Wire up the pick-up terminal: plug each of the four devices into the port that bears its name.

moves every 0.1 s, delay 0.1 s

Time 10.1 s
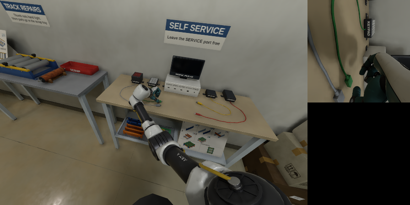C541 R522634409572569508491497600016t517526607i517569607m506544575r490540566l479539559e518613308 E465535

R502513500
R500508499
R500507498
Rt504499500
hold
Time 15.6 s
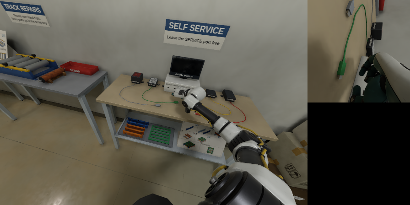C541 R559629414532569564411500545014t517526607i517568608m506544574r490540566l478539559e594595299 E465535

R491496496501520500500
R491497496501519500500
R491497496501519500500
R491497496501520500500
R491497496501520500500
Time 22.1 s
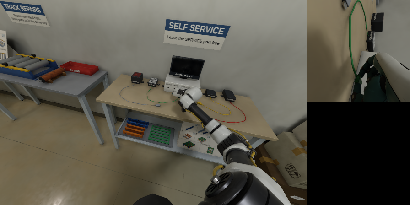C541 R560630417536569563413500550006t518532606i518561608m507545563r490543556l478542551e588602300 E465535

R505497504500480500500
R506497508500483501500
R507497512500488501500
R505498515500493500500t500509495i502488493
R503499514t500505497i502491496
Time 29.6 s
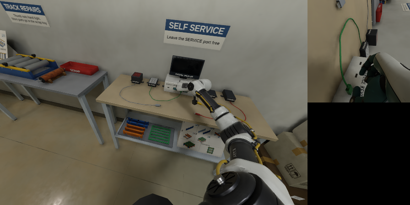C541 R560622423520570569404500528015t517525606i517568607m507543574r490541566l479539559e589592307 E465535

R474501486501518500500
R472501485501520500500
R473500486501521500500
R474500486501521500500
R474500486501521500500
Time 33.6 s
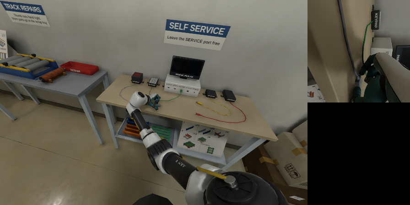C541 R520639398572569501502496600016t516525606i517568607m507543574r490541566l479539560e517619302 E465535

Rt501500501
Rt502500501
R500498499t502504500i500495500
R500497499t502505500
R500496499i500495500
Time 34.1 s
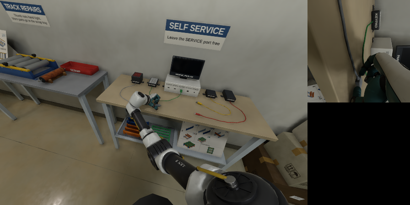C541 R519639398572570501502496600013t516527606i517566607m507543574r490541566l479539560e517619302 E465535

Ri501495500
Ri500495500
Rt500502500i501495500
Rt500501499i501498499
Rt500507497i501494496m500500498r500500498l500500498
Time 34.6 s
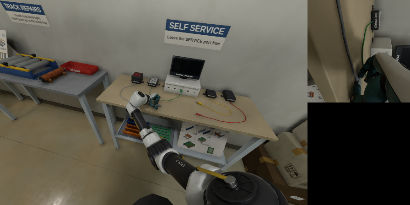C541 R520639398572570501502496600007t518530607i518560608m507543574r490541566l479539560e517619302 E465535

Rt501512494i502490493m500500497r500500497
Rt501512494i502488493m500500497r500500497l501500497
Rt502514494i503486493m500500497r500500497
Rt501513493m500500497r500500497l501500498
Ri501485492m500500497r500500497l500500498
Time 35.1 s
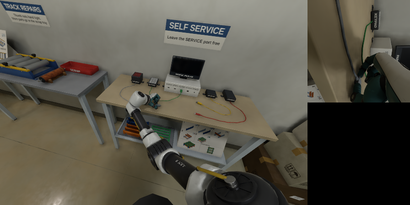C541 R520639398572569502502496600005t518532606i522560608m507543570r490541562l479539556e517619302 E465535

Rt501513493m500500497r500500497l500500498
R499498498499500500500
R499494498m500500497r500501497l500501498
R500487499499498500500t503514492m500500497l500501498
R502479502499496499500
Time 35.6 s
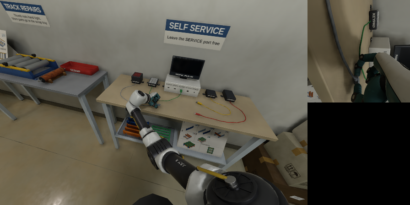C541 R519637398572570501502496600004t517532607i528559608m507543565r490541558l479540553e517618302 E465535

R505479505500491499500t504514492i493486491m500501498r499501499l500501498
R507485508500486500500
R509493509500481500500
R509496511499480500500t504513492m500501500r500501499
R509497511499479499500
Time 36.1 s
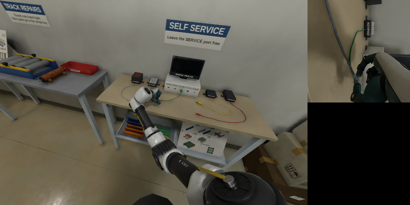C541 R522631402570569516481497598005t519533607i523560609m507544563r490542557l478541551e522620302 E465535

R509497512500479500500
R510498511500479500500
R510497512500479500500
R510497512500480500500
R510497512500480500500
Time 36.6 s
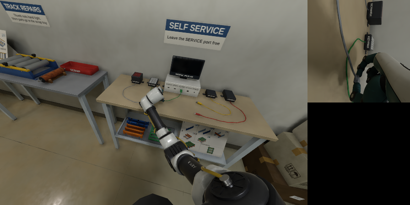C541 R526630409561569539448498585005t520533606i523560609m507545563r490543556l478541551e536622302 E465535

R510497512500480500500
R511497512500479500500
R511497512500479500500
R511497512500479500500
R510497512499479500500
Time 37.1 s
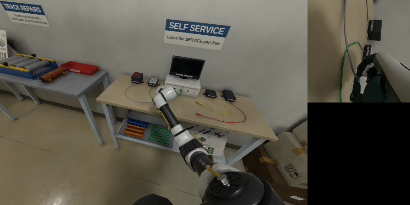C541 R531630417545569557422499563005t520533606i523560609m507545563r490543556l478541551e552620304 E465535

R511497513499479500500t503513493
R511497513499480500500
R510497512500480500500
R509497513500482501500
R509498516500486501500
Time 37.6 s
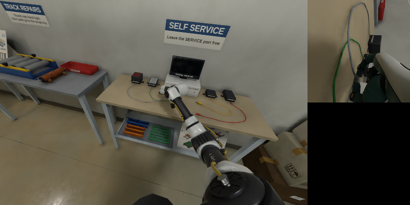C541 R535630424524569568405500533005t520532606i523560609m507545563r490543556l478541551e564611308 E465535

R508498518500492500500
R505499516500496500500
R502499511
hold
hold
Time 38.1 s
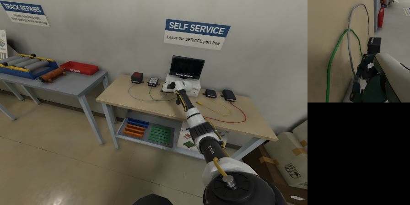C541 R538630432516569570403500522005t520532607i523560609m507545563r490543556l478541551e562604315 E465535

hold
hold
R501496501500500501500t504513493i499484490
R502494503501500503500
R504492506501500504500i501485491
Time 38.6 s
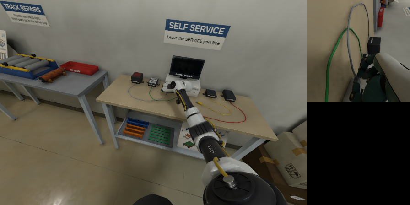C541 R538630432515570570403499522006t521532607i518560608m507545563r490543556l478541551e561603316 E465535

R504492507501500505500i503487493
R503494506
R501496504
Rt499514493i501486491
hold
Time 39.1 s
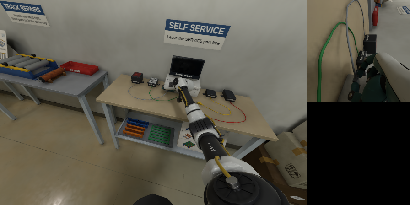C541 R539628436512570571403494522006t523532607i521560609m507545563r490543556l478541551e560600318 E465535

Ri500485490
hold
hold
Ri503487492
hold
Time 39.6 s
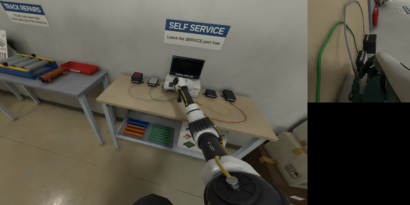C541 R539628436512570571403494522006t522532607i518560608m507545563r490543556l478541551e560599319 E465535

hold
Ri501486491
hold
hold
hold
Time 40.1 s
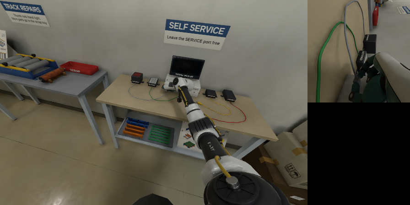C541 R539628436512570571403494522006t522532607i518560608m507545563r490543556l478541551e560599318 E465535

R497498496500499497500
R495498495499499494500
R496498497499499494500
R499498501
hold
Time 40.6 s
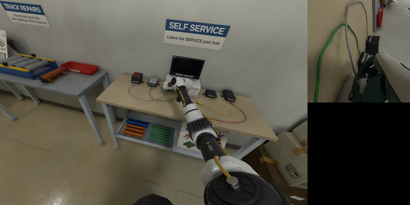C541 R538628435515569570402500521006t522532607i518560608m507545563r490543556l478541551e558600319 E465535

Rt500514493
hold
hold
R500497500500499499500
R500497502499498497500
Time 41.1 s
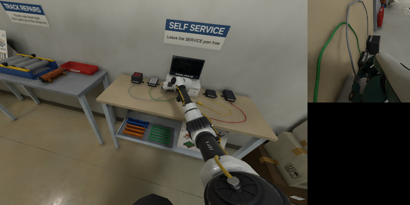C541 R539628436516569570402500521006t522532607i518560608m507545563r490543556l478541551e557599319 E465535

R500497504
R500498505
R501498504t499514493
R501497503
R501497502501500500500
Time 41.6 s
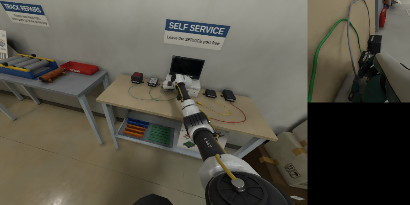C541 R539628439516570570402503519006t522531607i518560608m507545563r490543556l478541551e553596323 E465535

hold
hold
hold
hold
Rt497514493
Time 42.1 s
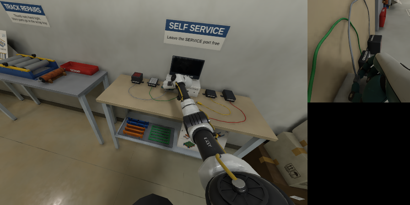C541 R539628439516570570402503519006t522531607i518559608m507545563r490543556l478541551e553595323 E465535

R501498501t498518490i504483489
R502499501t498519489i504482488
R503499502
R504499503
R504499505
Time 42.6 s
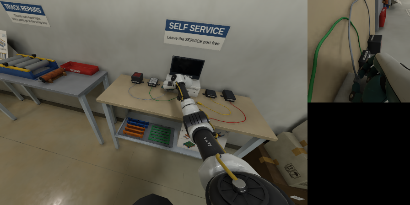C541 R539629439516570570402503519006t521532607i518559607m507545563r490543556l478541551e553595324 E465535

R505499506
R505499507
R505498507
hold
hold
